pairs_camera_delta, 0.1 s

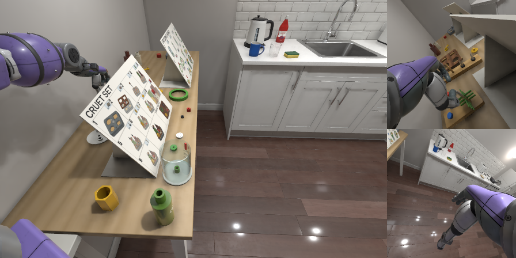R 379 -32 179, 0 74 67, 47 -59 65, 96, tips 15 -12 123, 21 106 124, 4 106 125, -13 107 122. L -364 -158 726, 0 69 73, -5 73 -69, 12, tips 18 -28 107, 18 -66 108, 6 -43 75, -10 -40 66. Base. Head 28 42. Camera 1422, 0 -74 -67

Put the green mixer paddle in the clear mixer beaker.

R: position x=+0 y=+0 z=+0 thumb thumb_x=+0 thumb_y=+0 thumb_z=+0 | L: position x=-3 y=+13 z=+13 rotation rx=+0.0 ry=+0.3 rz=+0.4 grip=-1 thumb thumb_x=+0 thumb_y=+0 thumb_z=+0 ring ring_x=+0 ring_y=+0 ring_z=+0 | head pan=-0.1 tilt=-0.1
